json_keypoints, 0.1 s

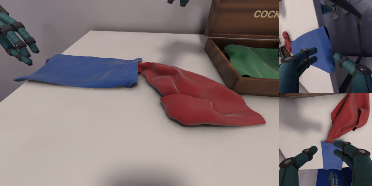R 504 -32 161, 2 17 -98, -100 4 -1, 37, tips 0 -28 145, 12 26 146, -12 27 146. L 484 327 31, -20 -64 -74, 27 69 -67, 38, tips 0 28 145, 12 -27 147, -12 -27 147. Base. Head 6 41. Camera 192 8 184, 75 8 -66, 10 -99 0
{"right": {"points": [502.6, -52.4, 279.2, 532.9, -32.9, 161.2, 476.1, -30.4, 160.8], "thumb": [0.0, -27.5, 145.0], "index": [11.5, 26.2, 146.4], "middle": [-11.5, 26.5, 146.1]}, "left": {"points": [508.7, 404.1, 119.8, 492.3, 347.2, 11.5, 476.5, 307.2, 50.3], "thumb": [0.0, 28.1, 145.5], "index": [11.5, -27.0, 146.9], "middle": [-11.5, -26.9, 146.6]}, "base": [0.0, 0.0, 0.000], "head": [0.100, 0.720]}

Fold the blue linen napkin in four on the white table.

{"right": {"points": [502.6, -52.3, 278.6, 532.8, -32.8, 160.7, 475.9, -30.3, 160.2], "thumb": [0.0, -28.0, 145.3], "index": [11.5, 26.1, 146.5], "middle": [-11.5, 26.6, 146.1]}, "left": {"points": [503.8, 411.0, 109.5, 489.7, 347.0, 4.8, 477.9, 308.2, 46.2], "thumb": [0.0, 27.6, 145.8], "index": [11.5, -27.4, 147.0], "middle": [-11.5, -27.2, 146.9]}, "base": [-0.1, 0.0, 0.000]}
